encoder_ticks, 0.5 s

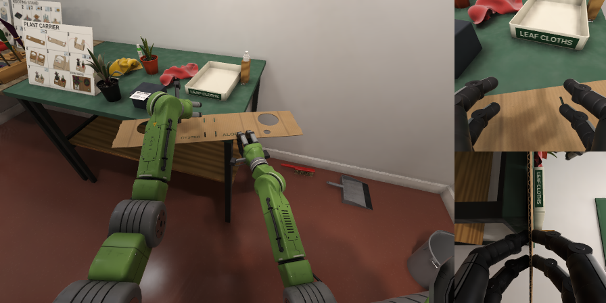R joints -3 -10 39 73 30 -19 -19, 718 -139 864, 98 17 -5, 5 1 100, 0, tips 18 -5 145, 18 7 145, -18 7 146, -18 -5 146. L joints -9 34 34 48 21 -71 109, 832 74 929, 81 -15 -57, -18 -98 0, 80, tips 18 48 146, 18 -48 147, -18 -48 147, -18 47 147. Torso joints 558. Base. Head -6 45. Camera 115 -9 1407, 70 -8 -71, -11 -99 0
2018,1930,2497,2882,2386,1828,1827,0,18,-5,145,18,7,145,-18,7,146,-18,-5,146,1945,2435,2430,2598,2285,1235,3285,80,18,48,146,18,-48,147,-18,-48,147,-18,47,147,558,0,0,2048,1976,2564

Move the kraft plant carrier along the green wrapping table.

2018,1928,2498,2882,2384,1826,1829,0,18,-6,145,18,8,146,-18,7,147,-18,-6,147,1944,2421,2415,2599,2273,1270,3273,81,18,48,147,18,-49,147,-18,-49,147,-18,48,147,558,0,0,2048,1976,2564
